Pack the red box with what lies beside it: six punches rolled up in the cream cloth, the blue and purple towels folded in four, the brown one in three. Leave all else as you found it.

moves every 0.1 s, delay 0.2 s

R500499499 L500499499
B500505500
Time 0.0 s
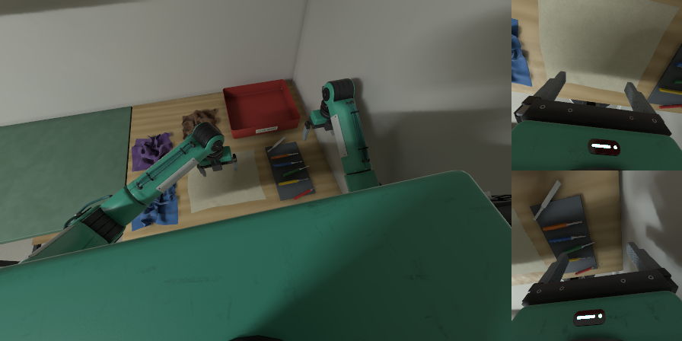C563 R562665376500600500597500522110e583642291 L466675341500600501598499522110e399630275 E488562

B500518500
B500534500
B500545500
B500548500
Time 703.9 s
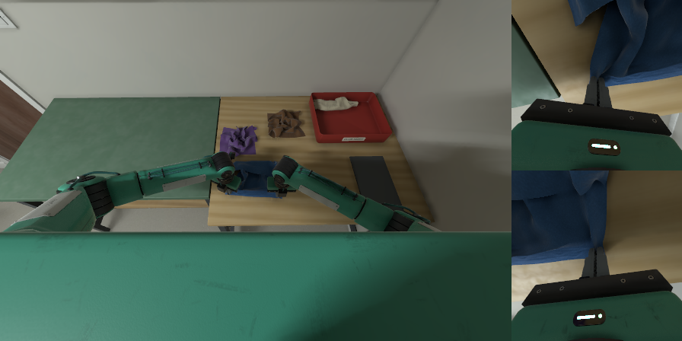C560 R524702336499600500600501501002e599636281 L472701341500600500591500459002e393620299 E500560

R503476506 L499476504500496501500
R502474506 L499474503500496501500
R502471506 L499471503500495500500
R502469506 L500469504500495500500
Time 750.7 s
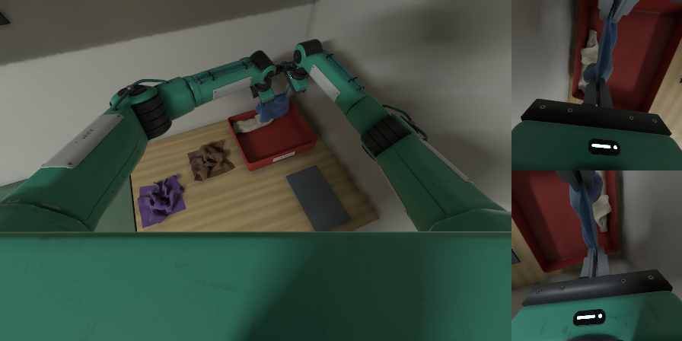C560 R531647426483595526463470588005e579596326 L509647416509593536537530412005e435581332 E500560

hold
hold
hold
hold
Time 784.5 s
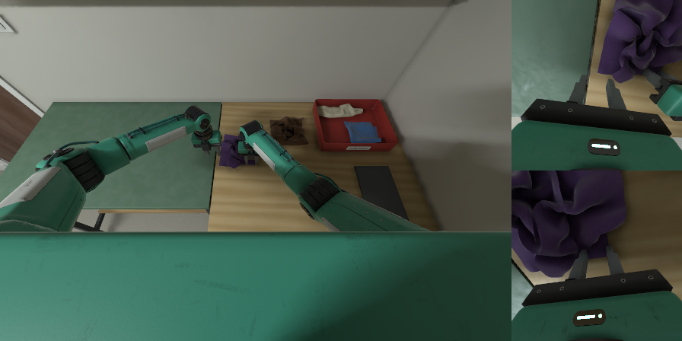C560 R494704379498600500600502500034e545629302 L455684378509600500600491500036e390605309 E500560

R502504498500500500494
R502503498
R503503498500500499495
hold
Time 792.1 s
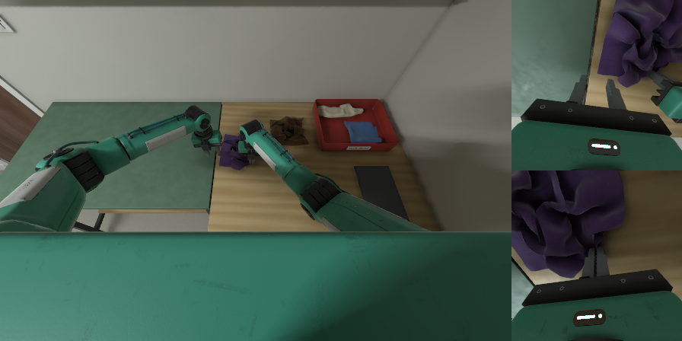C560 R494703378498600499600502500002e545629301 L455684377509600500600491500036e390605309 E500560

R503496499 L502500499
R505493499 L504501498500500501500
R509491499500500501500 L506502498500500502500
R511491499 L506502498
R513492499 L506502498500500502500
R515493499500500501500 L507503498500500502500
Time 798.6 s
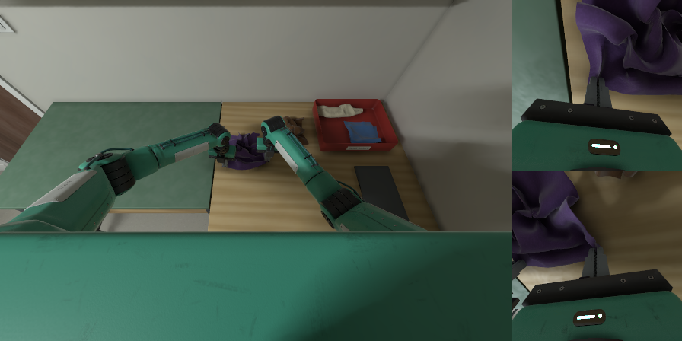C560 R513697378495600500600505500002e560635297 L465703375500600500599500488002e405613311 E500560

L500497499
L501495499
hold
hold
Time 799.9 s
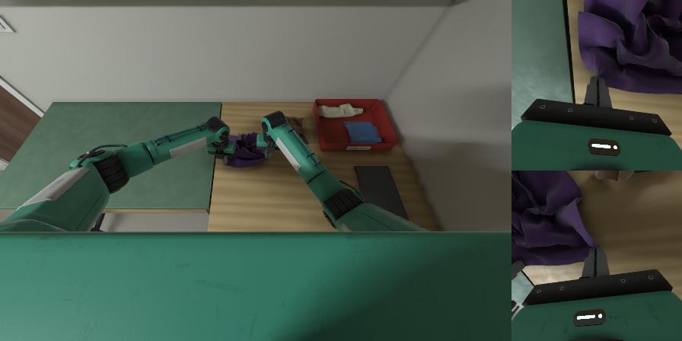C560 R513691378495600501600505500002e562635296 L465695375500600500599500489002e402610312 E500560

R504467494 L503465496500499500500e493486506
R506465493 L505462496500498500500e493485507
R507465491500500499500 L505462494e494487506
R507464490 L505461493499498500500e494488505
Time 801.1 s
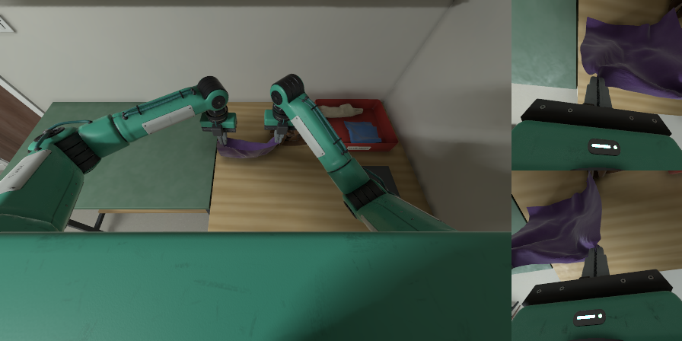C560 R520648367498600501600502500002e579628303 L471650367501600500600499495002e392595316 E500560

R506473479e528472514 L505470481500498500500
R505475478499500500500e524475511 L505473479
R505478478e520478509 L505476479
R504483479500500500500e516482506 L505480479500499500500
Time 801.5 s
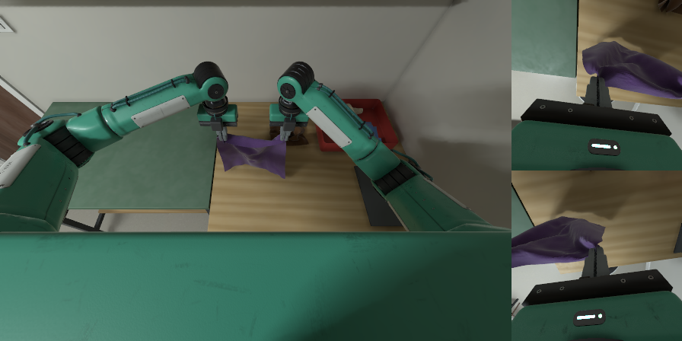C560 R523634358499600501600501500002e594616310 L473634359501600500600499497002e390591317 E500560

R503486481500500499500e513484505 L504484480499498500500e497489503
R502488483e512484505 L502488481e495483504
R501491485e512484504 L501491484e496487503
R501495490e508490502 L501495490
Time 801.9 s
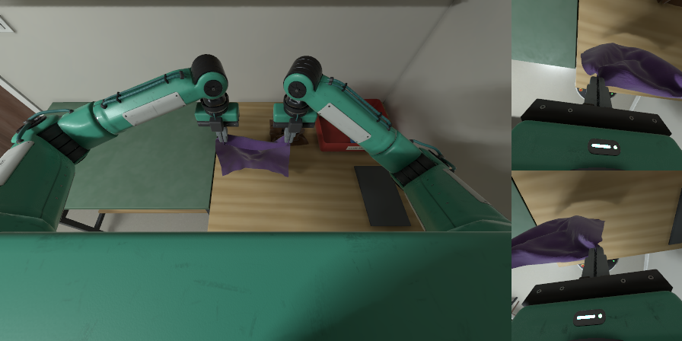C560 R525626350500600501600500500002e602608313 L475625350501600500600499499002e388587318 E500560

hold
L500499499
hold
hold
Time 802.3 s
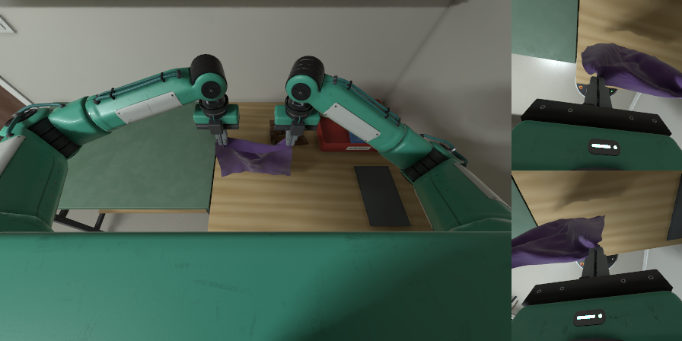C560 R525624346500600500600500500002e605604314 L475623346501600499600499499002e387584319 E500560

hold
hold
L500500498
hold
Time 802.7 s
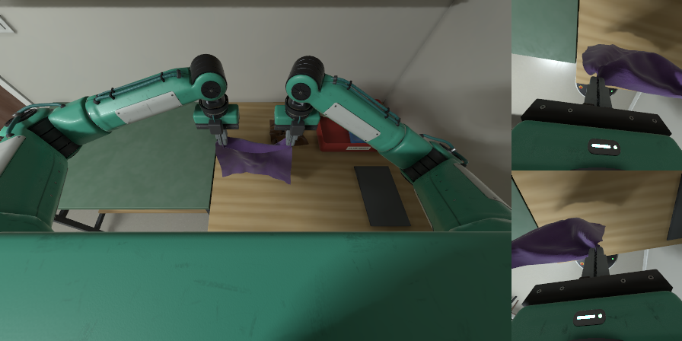C560 R525624346500600500600500500002e605604313 L475623346501600499600499499002e387584319 E500560

R499500498
hold
R500499499
hold
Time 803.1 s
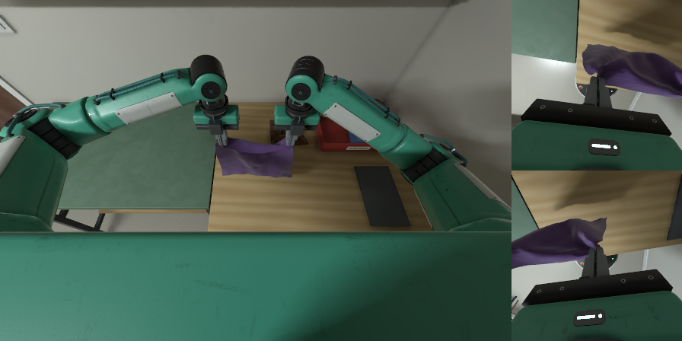C560 R525624346500600500600500500002e605604313 L475623346501600499600499499002e387584319 E500560

hold
hold
hold
R501499498e503496502 L498499499
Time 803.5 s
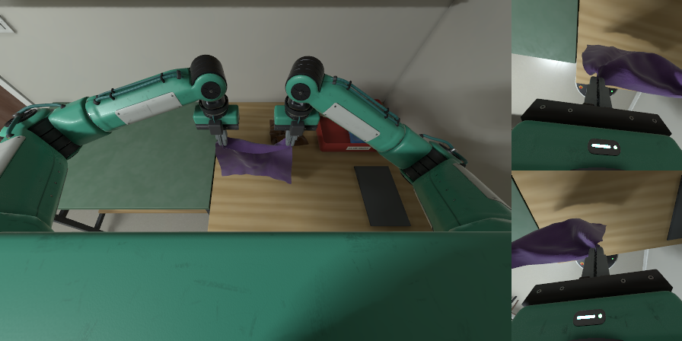C560 R525624346500600500600500500002e605604314 L475623346501600499600499499002e387584319 E500560

R502499498e506492502 L497499499
R503499499e507491502 L497499499
R503499499e507490502 L498499499
R503499499e507491502 L497499499
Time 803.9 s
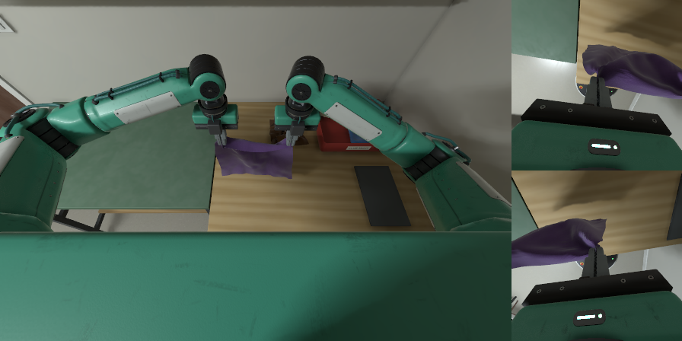C560 R526624346500600500600500500002e606603314 L474623346501600499600499499002e387584318 E500560

R503499499e507490502 L497499499
R500499499e499501500 L500499499
R499499499
hold
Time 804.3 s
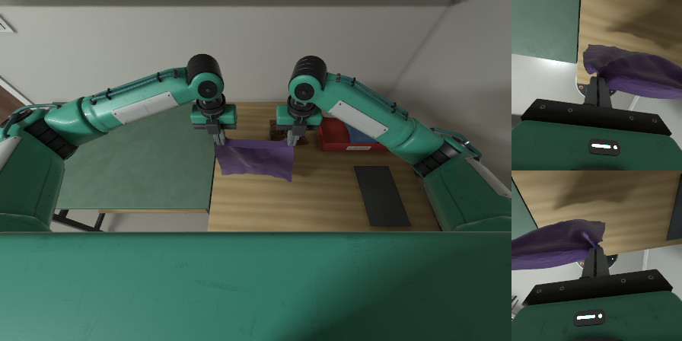C560 R527624346500600500600500500002e609599315 L474623346501600499600499499002e386584318 E500560

hold
hold
hold
hold
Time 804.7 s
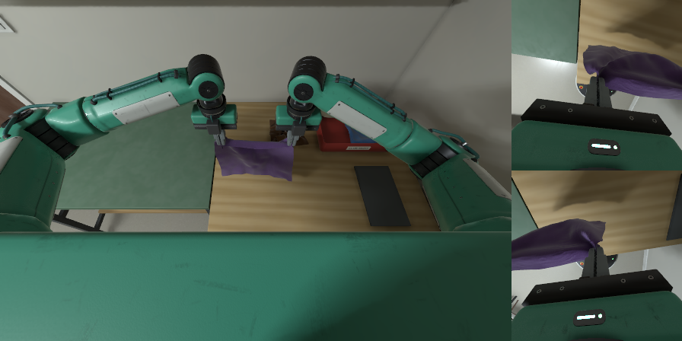C560 R526624346500600500600500500002e608600314 L474623346501600499600499499002e386584318 E500560

hold
hold
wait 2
R500497495e502496502 L500497495
R500494491e504492503 L500494491
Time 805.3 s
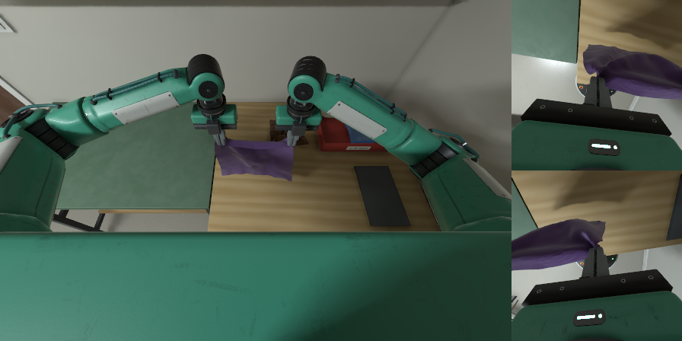C560 R526624346500600500600500500002e608600314 L474623346501600499600499499002e386584318 E500560

R501494488e505491502 L500494487
R500496486e506491501 L500496485
R500499484e508489501 L500499484
R500501483e509486501 L500501483e496495500
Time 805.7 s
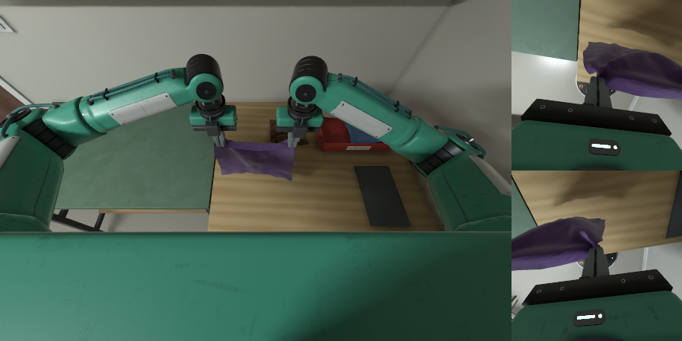C560 R526623343500600500600500500002e610597315 L474622343501600500600499499002e386584318 E500560

R500504481e510486501 L500504481e495490500
R500506480e509487500 L500506480e495494499
R500510479e509488500 L500510479
R500512481e508490499 L500512480
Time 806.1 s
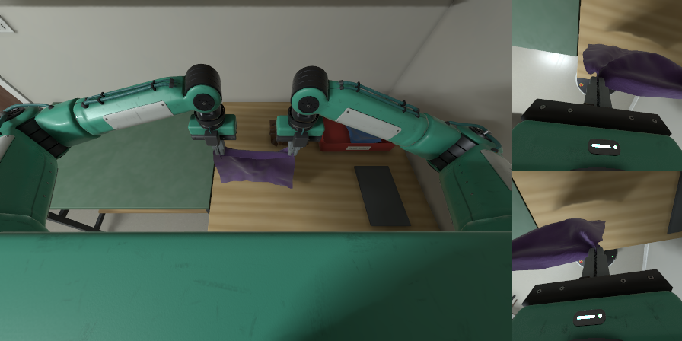C560 R526624335500600501600500500002e614592315 L474623335501600500600499499002e384582317 E500560

R500515483e505498497 L500515482
R500517486 L500517485
R500519491 L500519491
R500519497 L500519496
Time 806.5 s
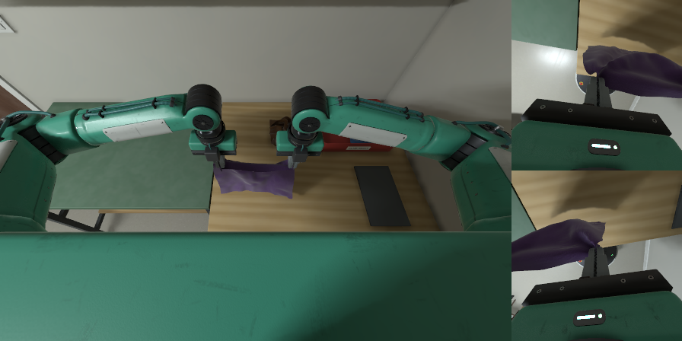C560 R526630328500600500600500500002e617589315 L474629328501600499600499499002e382584316 E500560

R500519504 L500519504
R500518510 L499519510501499501500
R500517515 L500518515
R500516518 L500516518
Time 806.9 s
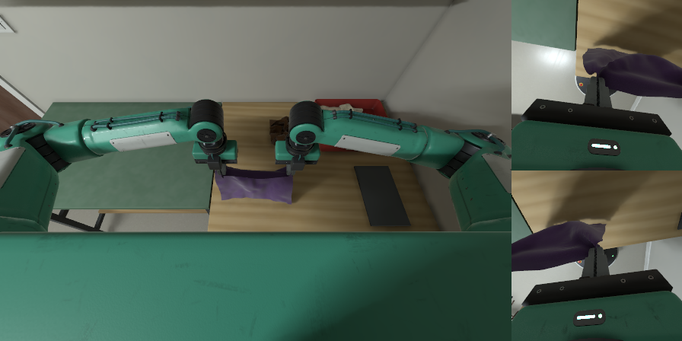C560 R526638328500600500600500500002e617593313 L474637328501600499600499499002e382589314 E500560

R500515520 L500515519
R500514520 L500514519
R500513519 L499513519
R500513519 L499513520
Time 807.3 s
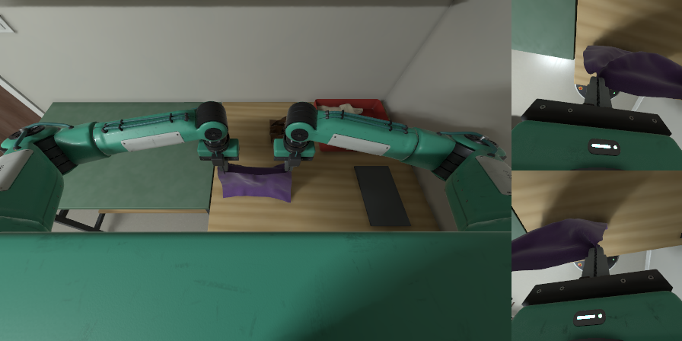C560 R526646336500600500600500500002e616595312 L474645336500600500600500500002e383591313 E500560

R500513519 L500513520
R501514519 L500514519e507509500
R500515519 L500515518e507509500
R500515518 L500515518e507506502
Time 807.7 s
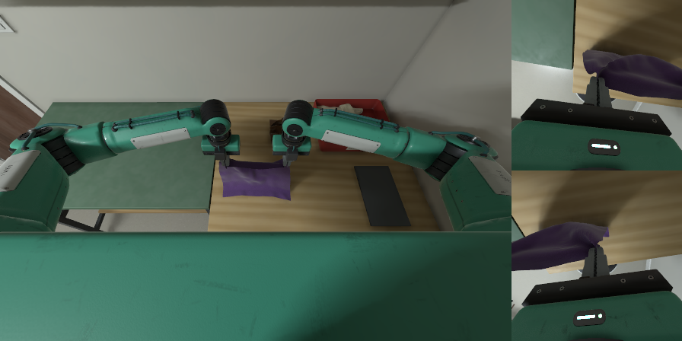C560 R526652345500600500600500500002e614596313 L474651345500600500600500500002e386593314 E500560

R500516518 L500515518
R500516518 L500516518
R501517518 L499517518
R501517518 L499517518
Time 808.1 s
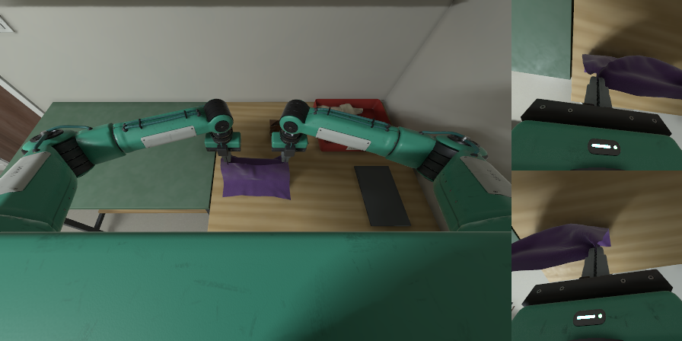C560 R526659353500600500600500500002e611598314 L474657353500600500600500500002e389596315 E500560

R500518517 L500518518
R500518517 L499518517
R501518516 L500519516
R500518514 L500519514
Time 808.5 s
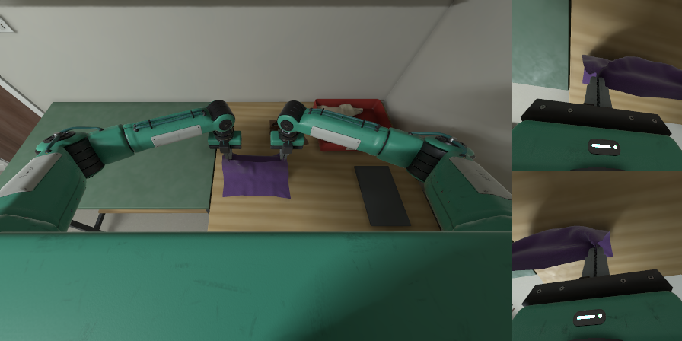C560 R526667361500600500600500500002e607600315 L474666361500600500600500500002e393598315 E500560

R500519511 L499519511
R500520508 L499519508
R500520504 L499520503
R501520500 L500520499500500500500e507506499
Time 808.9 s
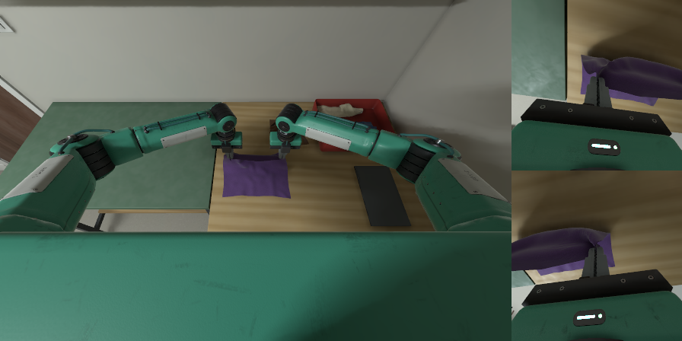C560 R526675367500600500600500500002e603603315 L474674367500600500600500500002e397601316 E500560

R501520495 L500520495e505506498
R500518492 L500519493e504507497
R500517488 L499518489
R500515486 L499515486
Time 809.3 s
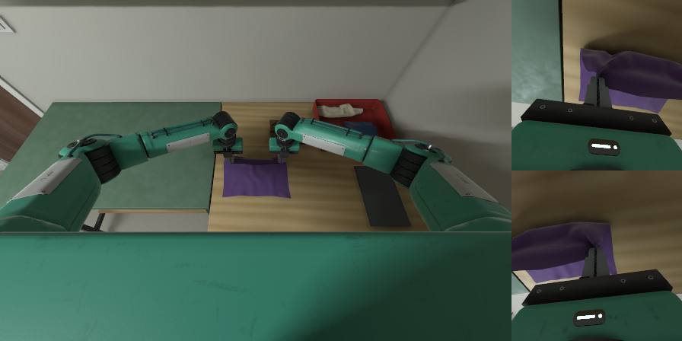C560 R526684367500600500600500500002e600607314 L474683367500600500600500500002e400604315 E500560

R500513485 L499513485
R500511484 L500510484
R500508484 L500507483
R500504484 L500504484
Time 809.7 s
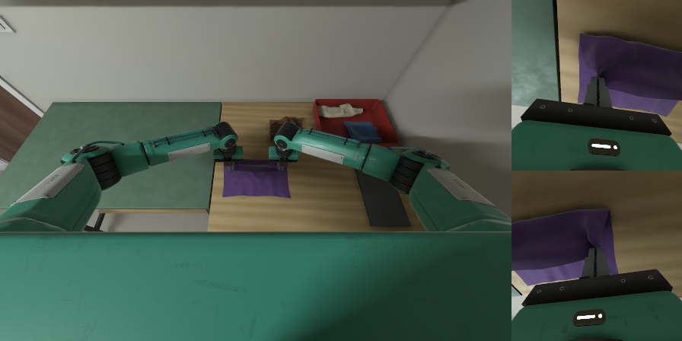C560 R526691361500600500600500500002e601610312 L474690362500600500600500500002e399607313 E500560

R500502484 L500502484
R500500484 L500500484
R500497485 L499498485
R500496486 L499496487
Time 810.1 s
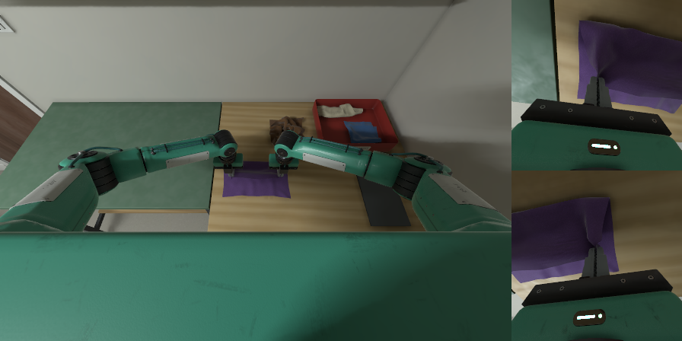C560 R526693355500600500600500500002e603612309 L474692355500600500600500500002e397610310 E500560

R501497491 L500497491
hold
hold
hold
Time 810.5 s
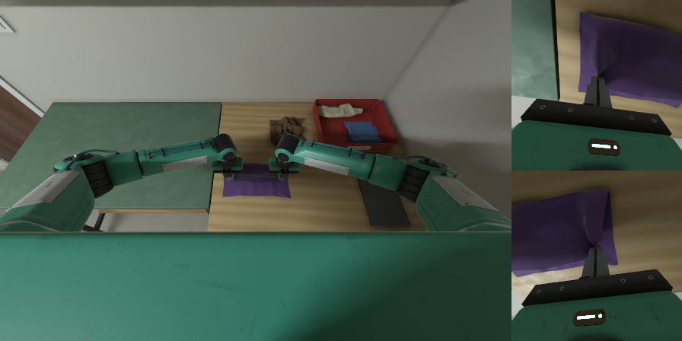C560 R526692351500600500600500500002e605613307 L474691351500600500600500500002e395610309 E500560

hold
hold
R500500494 L500500495
R500501490 L500501490
R501502486 L500502487
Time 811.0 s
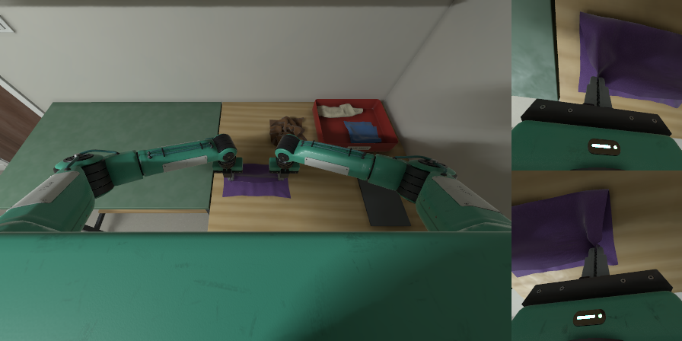C560 R526692351500600500600500500002e605613307 L474691351500600500600500500002e395610309 E500560

R501502485 L500502487
R501503485e503500497 L501503486e499501498
R501504485 L501503486501500501500e499501498
R501504486 L501503486e499502497
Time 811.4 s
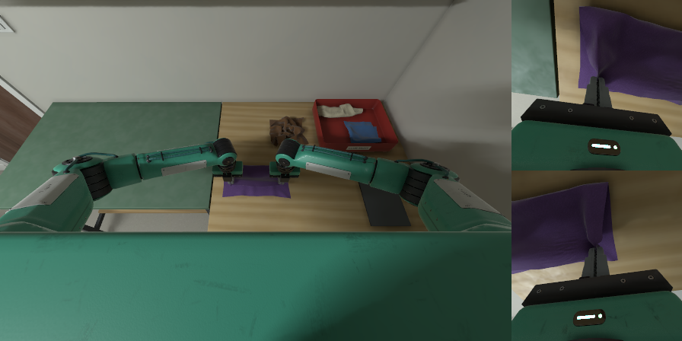C560 R526693346500600500600500500002e607614305 L474692347500600500600500500002e393611307 E500560

R501504485 L500504487e498503497
R501503486 L500504488
R500503489 L500504489
R498504494 L501504493
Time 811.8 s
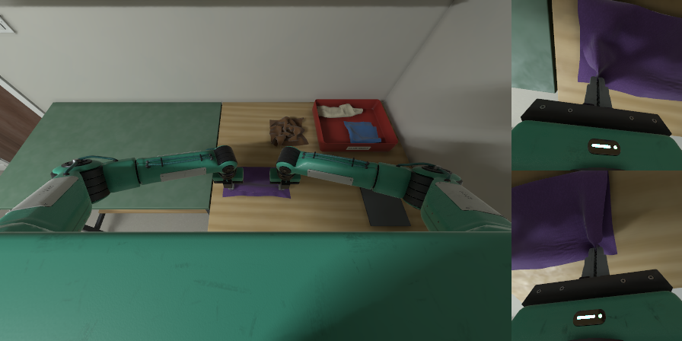C560 R527695340500600500600500500002e608615303 L474694341500600501600500500002e392612306 E500560

R496506497 L503505498
R495506499 L505506500
R494506499 L505506500
R495506499 L505506499
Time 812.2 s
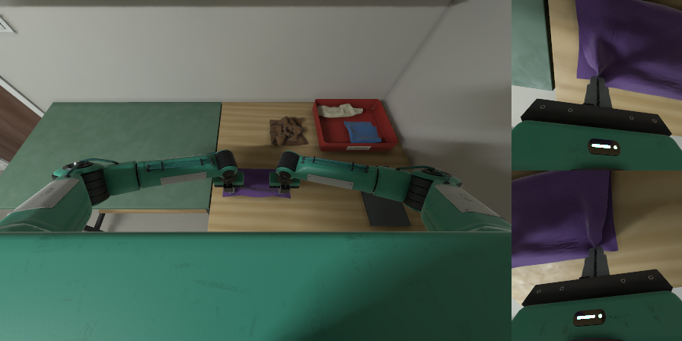C560 R526697337500600500600500500002e608616302 L475696339500600500600500500002e393613305 E500560

R495506499 L505506499
R495505500 L505506499
R496505499 L504506499
R500504499 L500504499
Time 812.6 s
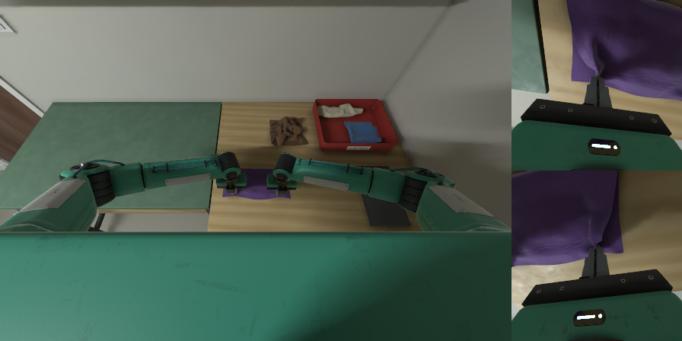C560 R524700337500600500600500500002e606618302 L477699339500600500600500500002e395615305 E500560

R504502499 L496502499
R506501499 L494500499
R506501499 L494500499
R506501499 L494501499
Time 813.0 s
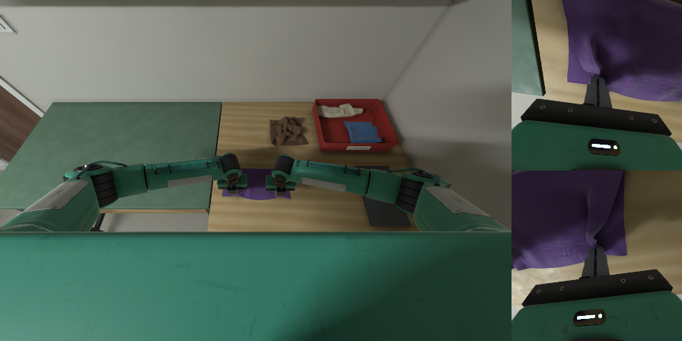C560 R523702337500600500600500500002e605618302 L477701339500600500600500500002e396616304 E500560

R505501499 L495501499
R503500499
L498499500
hold
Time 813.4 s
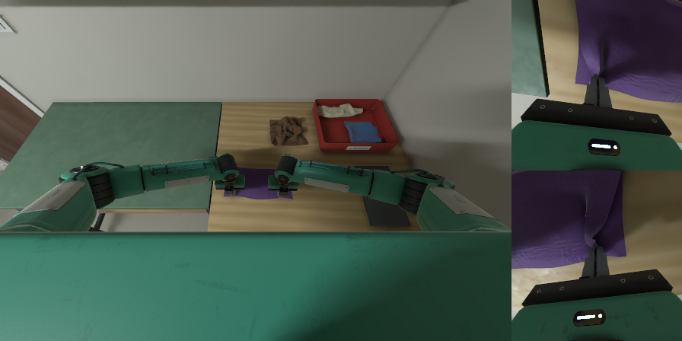C560 R526702337500600500600500500002e607618301 L475702339500600500600500500002e394616304 E500560

hold
R502501499 L500500499
L500501499
L499501499
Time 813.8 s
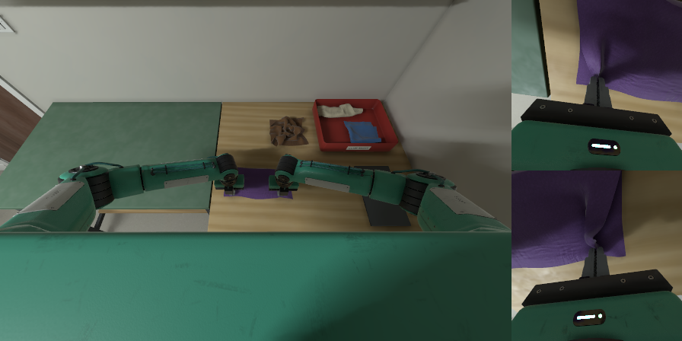C560 R526702337499600500600501500002e607618301 L475702339500600500600500500002e394616304 E500560

R502502499499500499510 L499501499500499500510
R503502499499500499506 L498500499500499500506
R503500500 L497500499
R504499500 L496500499500500500506
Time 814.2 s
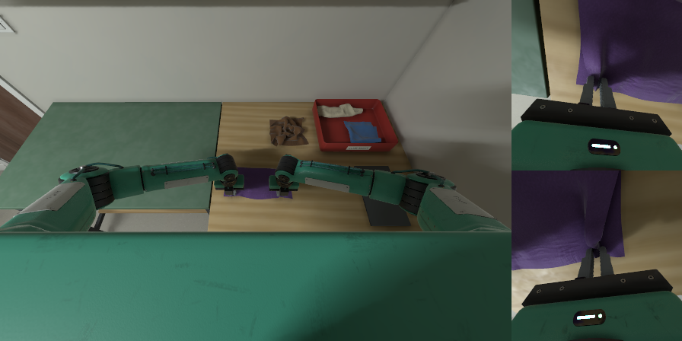C560 R526703337500600500600500500012e607618301 L475702339500600500600500500011e394616303 E500560

R504499499501500500513 L496500499500500500512
R504499499 L496500499
R504499499500500500508 L497500499501500500506
R504499499 L497500499
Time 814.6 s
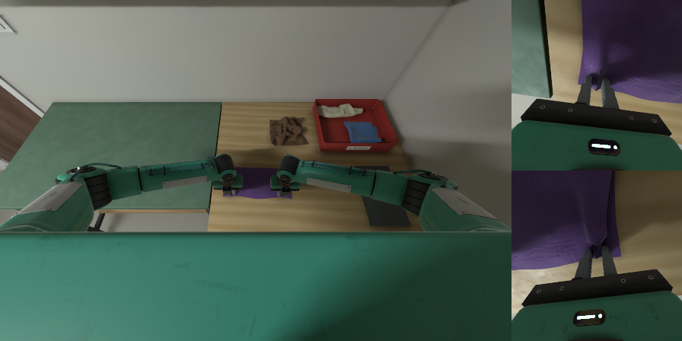C560 R528703337500600500600500500020e608618301 L473702339500600500600500501019e393616303 E500560

R504499499500501500506 L496500499500500500506
R504499499 L496500499
R504499499500500500507 L496500499500500500506
R504499499 L496500499
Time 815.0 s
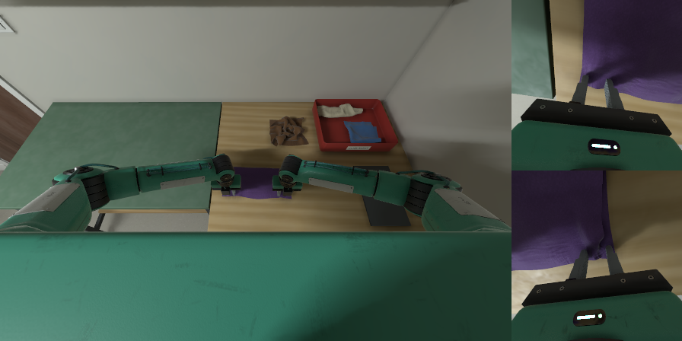C560 R530703337500600500600500500033e609618300 L472702339500600501600500501031e392615302 E500560

R504499499 L496500499
hold
hold
hold
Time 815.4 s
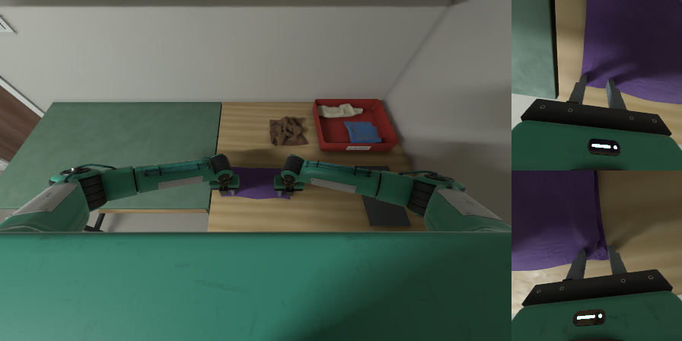C560 R531703337500600500600500500040e610617299 L470702339500600501600500501037e390615302 E500560

R500496500500500500496 L500495499500500501497
R500492499501500500500e501495504 L500491500499501501500
R500489499 L501489501499506500500
R500490499 L501489501500511500500e499490508
R500490499 L501489501500514500500
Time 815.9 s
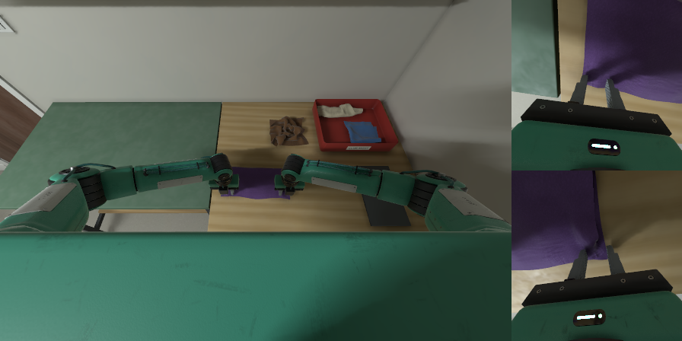C560 R532702337500600500600500500036e611616300 L470701339499600500600501500034e390614302 E500560

R499491499501500500500 L501489502499514500500
R500491499 L501489503499515500503
R500492499 L500489504499515499500
R500492499501500500500 L500490505499515499500
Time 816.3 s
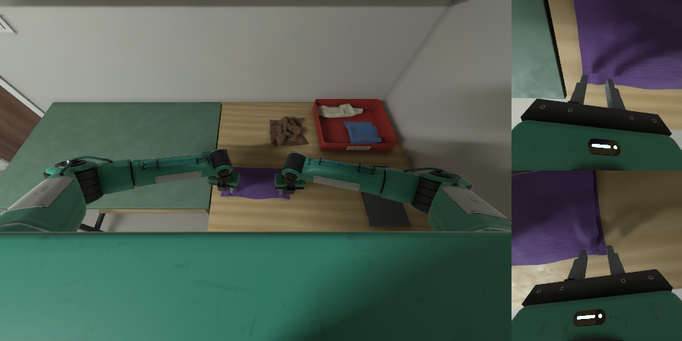C560 R531698337500600501600500500036e612615300 L470697340499600500599501484034e390610305 E500560

R499493498 L500491505499515500500
R499493498 L501491506499515500500
R499494498 L502491506499516500500
R499494498501500500500 L502492507500516500500
